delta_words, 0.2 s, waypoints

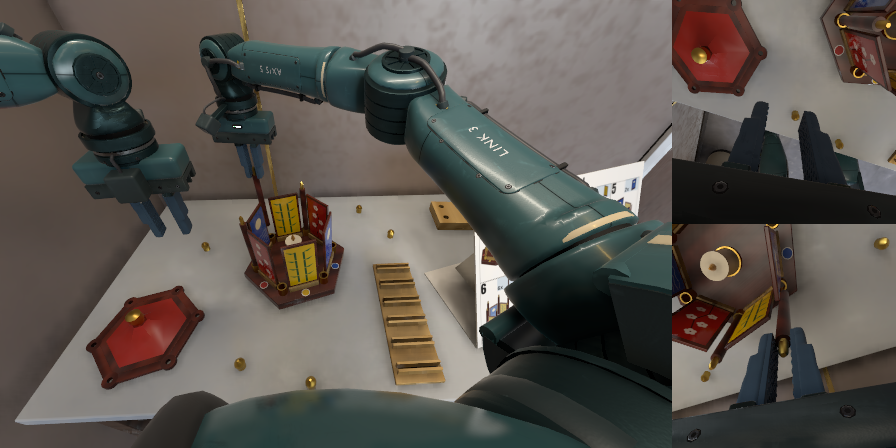R -175 291 485, 0 100 0, -100 0 9, 13. L -251 268 288, -1 100 -1, 99 1 17, 28. Base. Head -28 43. Camera 527, 0 68 74, 100 0 0

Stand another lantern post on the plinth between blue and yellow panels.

R down 22 tipaway 0 close 13 L right 0 E500500
